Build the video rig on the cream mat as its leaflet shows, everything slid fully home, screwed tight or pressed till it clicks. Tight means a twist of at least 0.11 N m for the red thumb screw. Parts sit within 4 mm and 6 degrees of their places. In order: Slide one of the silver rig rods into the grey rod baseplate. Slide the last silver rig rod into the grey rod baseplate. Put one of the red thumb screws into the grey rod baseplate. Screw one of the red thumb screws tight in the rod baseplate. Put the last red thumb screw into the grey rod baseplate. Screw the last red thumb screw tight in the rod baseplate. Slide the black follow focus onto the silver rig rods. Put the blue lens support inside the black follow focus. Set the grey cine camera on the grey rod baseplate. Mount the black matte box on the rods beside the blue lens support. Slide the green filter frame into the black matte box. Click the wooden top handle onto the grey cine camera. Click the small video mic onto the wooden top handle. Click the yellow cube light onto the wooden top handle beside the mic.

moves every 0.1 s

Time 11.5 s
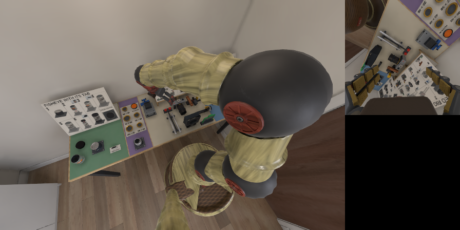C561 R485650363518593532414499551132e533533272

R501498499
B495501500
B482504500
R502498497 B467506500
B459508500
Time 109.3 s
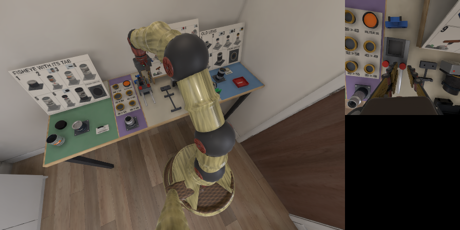C561 R458650398500600501584500554029e511548312

R501498500500446500500
R501498499500447500500
R501498499500447500500
R501499499500446500500
R502499500500446500500
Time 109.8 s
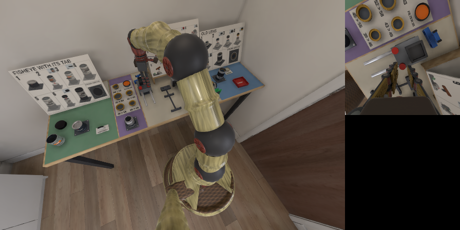C561 R457650398500600501488499599029e511549312

R502498499500447500500
R501498499500447500500
R501498499500447500500
R501498499500447500500
R501498500500446501500
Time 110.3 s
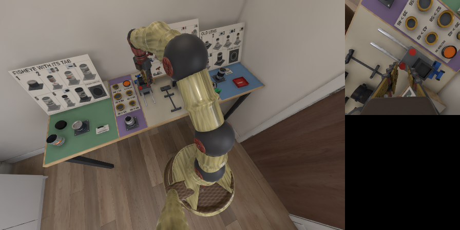C561 R458650398500600500410500543029e510549312

R501498500500446501500
R502502499500454500500
R501508499501468500500
R501512499500478500500
R501511499500481500500
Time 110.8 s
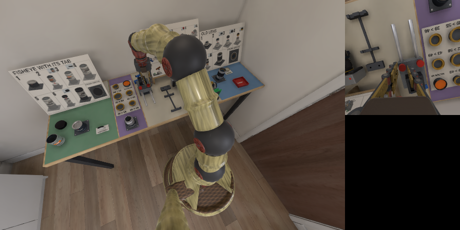C561 R458654398500600500403500477029e510550313

R501508500500486501500
hold
R502499499500499500500
hold
R501499499500500500471
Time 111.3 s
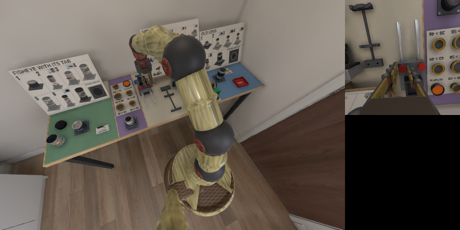C561 R458656398500600501405500468029e510550313

hold
R501498500
hold
hold
hold
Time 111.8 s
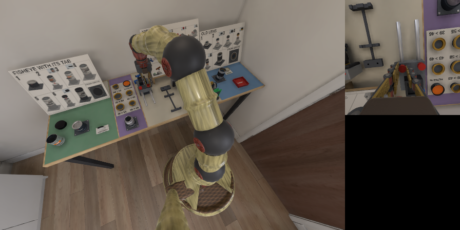C561 R458656398500600500405500468022e510550314

hold
hold
hold
hold
R501498499501512500500
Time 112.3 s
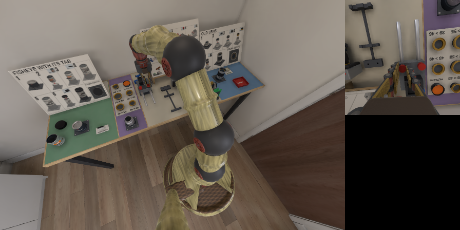C561 R458656398500600501405500470021e510550314

R501498499501532500500
R501499499500546500500
R501499499500551500500
R501499499500552500500
R501499499500552500500
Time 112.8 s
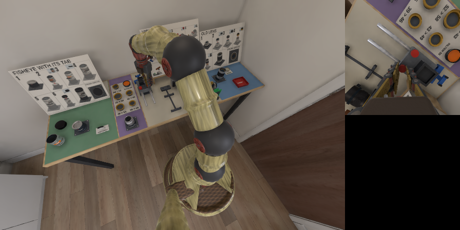C561 R457656398500600501411499546021e510550313

R501499499500551500500
R501499499500551501500
R501499499500552501500
R500499499500552500500
R500499499500551500500
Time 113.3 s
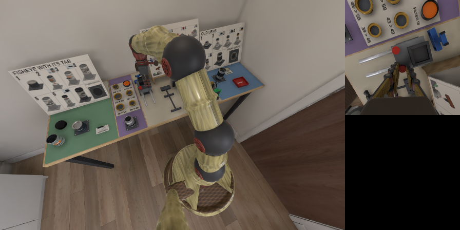C561 R457656398500600501498499600021e509550313

R500499499500551501500
R500499499500551501500
R500499500500552501500
R500499500500552501500
R500499500500551500500
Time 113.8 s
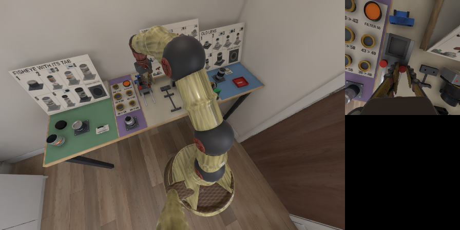C561 R457656398500600500576500565021e509550314

R500499500501551500500
R500499500501552501500
R500499500501552501500
R500499500500551500500
R501499500500551500500
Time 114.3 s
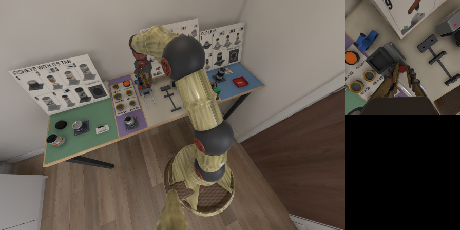C561 R457656398500600500597500475021e509550314

R501499500501552500500
R501499500501552500500
R501499500501551500500
R501499500501551500500
R501499500501551500500
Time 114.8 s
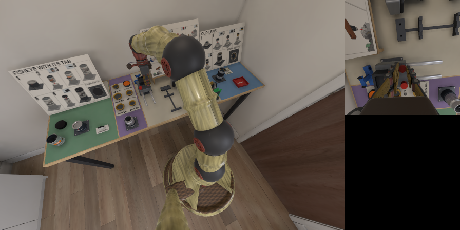C561 R457656398500600500533500406021e509550314

R501499500501552500500
R501499500501552500500
R501499500501551500500
R501499500501551500500
R501499500501540500500
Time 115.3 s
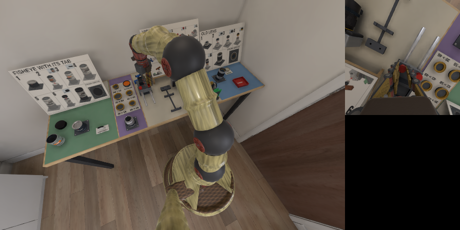C561 R457656398500600500441500419021e509550314

R501499499501519500500
hold
hold
R501499499500500500510
R501499499500500500508
hold
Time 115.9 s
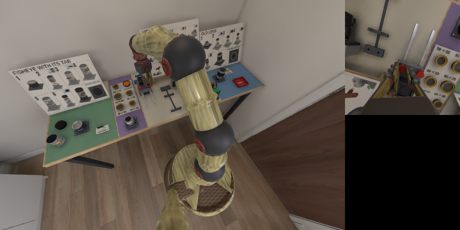C561 R457656398500600501428500431022e510550314

hold
hold
hold
R502497500500499500500
R502491500500492500500
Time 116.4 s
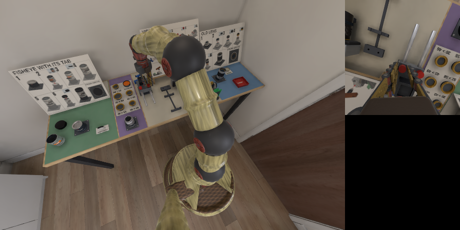C561 R458656398500600500429500429029e510550314

R501486499500485500500
R501484499500482500500
R501486499500478500500
R501491500500466500500
R501496499500454500500
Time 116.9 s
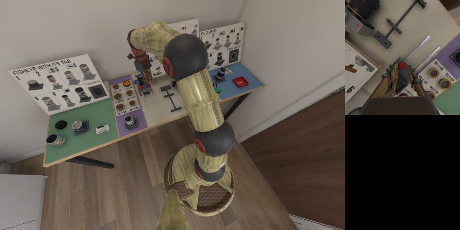C561 R457650398500600501463501407029e510549312

R502499499500448500500
R502498499500447501500
R501498499500447501500
R501498499500446500500
R501498499500446500500
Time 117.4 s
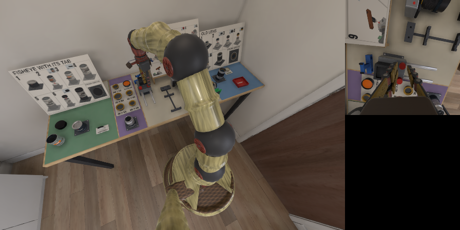C561 R457650398500600501558501419029e511549312

R501498500500447500500
R502498500500447500500
R502498499500446500500
R501498499500446500500
R501498499500447500500
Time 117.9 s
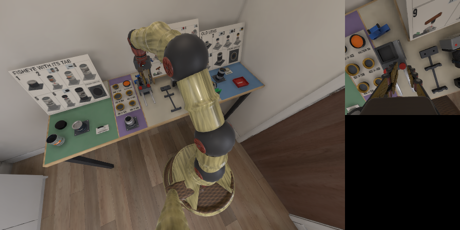C561 R458650398500600501599500517029e511549312

R501499500500447500500
R501499500500447500500
R501498499500447500500
R501498499500446500500
R502498499500446500500
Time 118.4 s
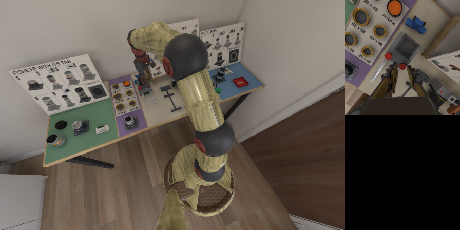C561 R457650398500600501538499593029e510549312

R502498499500447500500
R501498499500447500500
R501499500500446500500
R501499500500446501500
R501498499500447501500
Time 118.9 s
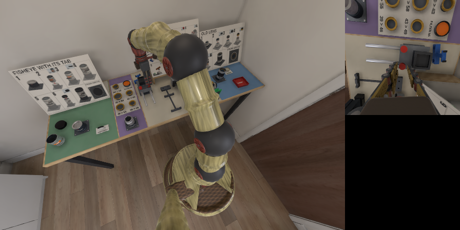C561 R458650398500600500441499581029e511549312

R501498499500447500500
R501498499500447500500
R501498499500447500500
R502499499500449500500
R502505499500461501500
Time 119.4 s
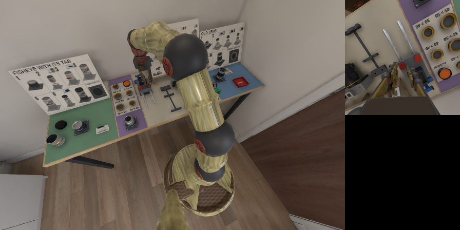C561 R458650398500600501400500498029e510549312

R501511500500474501500
R501512500500480500500
R501510500501482500500
R501505499501489500500
hold
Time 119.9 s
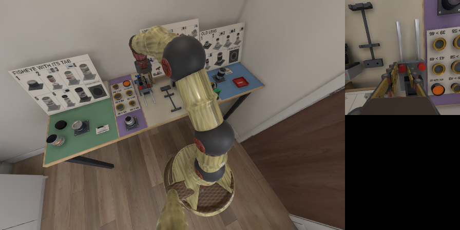C561 R458656398500600501405500468029e510550313

R501498499
R502499499500500501471
hold
R501498500
hold
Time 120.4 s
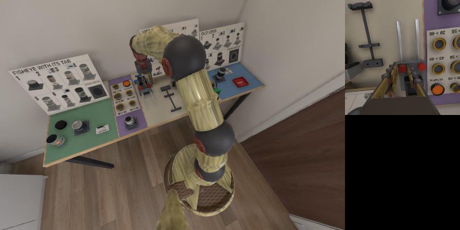C561 R457656398499600501405500468028e510550313

hold
hold
hold
hold
hold
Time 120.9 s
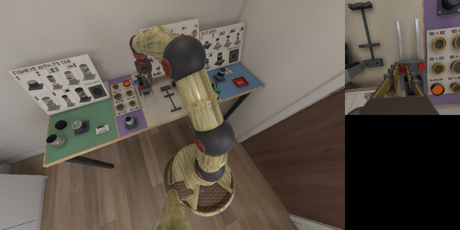C561 R458656398499600501405500467021e510550313

hold
R501498499500504500500
R501498499500522500500
R501498499500541500500
R501498499500550500500
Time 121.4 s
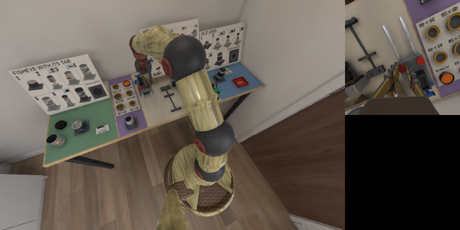C561 R458656398500600501400499509021e510550313

R501498499500551500500
R501498499499551500500
R501498499499552500500
R501498499500552500500
R501498499500551500500
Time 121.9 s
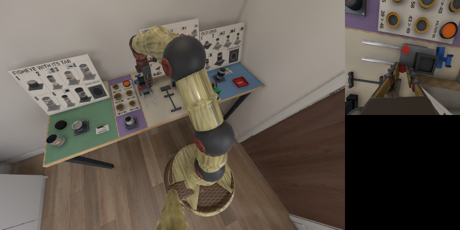C561 R458656398500600501443499582021e510550313

R501498499500551500500
R501498499500552500500
R500498499500552500500
R500498499500551501500
R500498499500551501500
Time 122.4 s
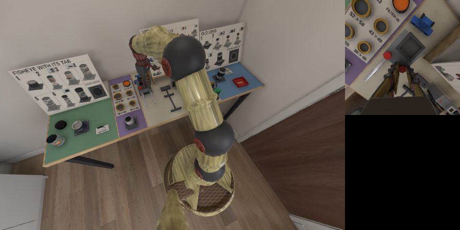C561 R458656398500600501536499593021e509550313

R500498499500551501500
R500498499500552500500
R500498500500552500500
R500498500500551501500
R501498500501551501500
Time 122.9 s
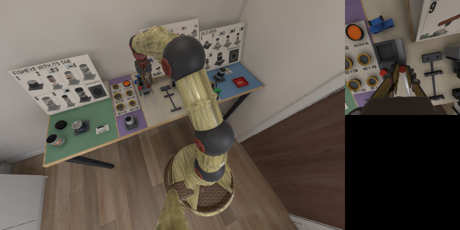C561 R458656398500600500599500513021e509550314

R501498500501552500500
R500498500500552500500
R501498500500551500500
R501498500501551500500
R501498500501552500500
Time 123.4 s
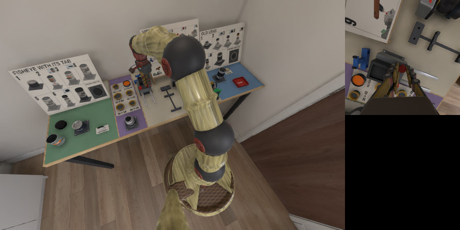C561 R458656398500600501566500425021e510550314

R501498500500552500500
R501498500500551500500
R501498500501551500500
R501499500501551500500
R501499500500551500500
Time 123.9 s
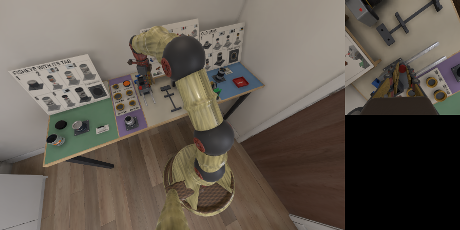C561 R457656398500600500476500403021e509550314

R501499500501552500500
R501499499501548500500
R501499499500530500500
hold
hold
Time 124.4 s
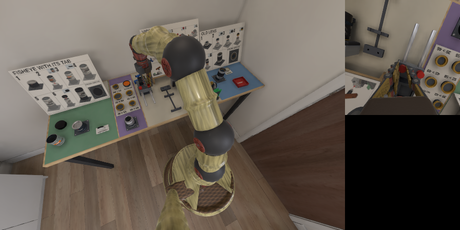C561 R457656398500600501428500431021e510550314

R502498499500500500500
R502498499500500500510
R501498499500500500508
hold
hold
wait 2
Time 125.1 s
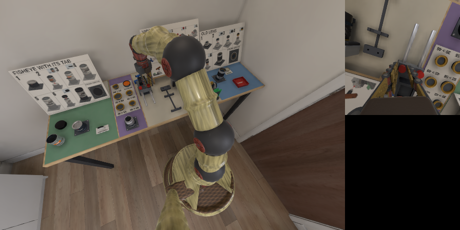C561 R457656398500600501428500431029e510550314

R502498500500499500500
R502492500500492500500
R501486499500485500500
R501484499500481500500
R501486499500478500500
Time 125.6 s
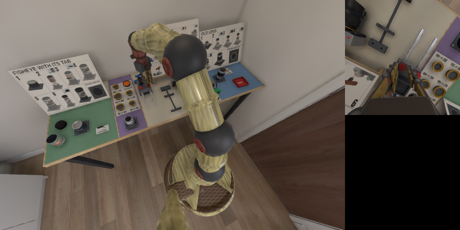C561 R458652398500600501446501416029e510549313

R501491500500467500500
R501496499500454500500
R501499499500448501500
R499499498500446501500
R499500498500446500500
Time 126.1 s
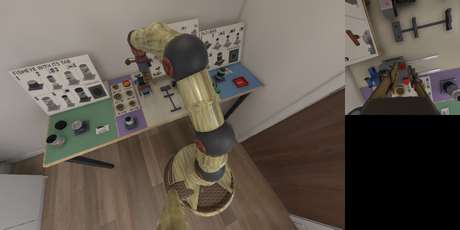C561 R457651398500600501531501405029e510549312

R501498499500446500500
R503497500500446500500
R503497500500447500500
R501498499500447500500
R501499499500447500500
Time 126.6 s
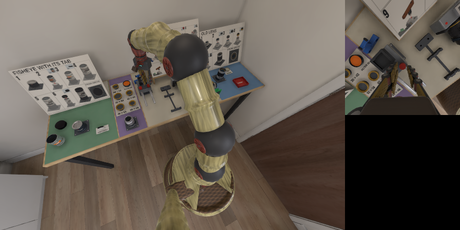C561 R457650398500600501597500476029e510549312

R501499499500446500500
R501498500500446500500
R501498500500447500500
R501498499500447500500
R501498499500446500500
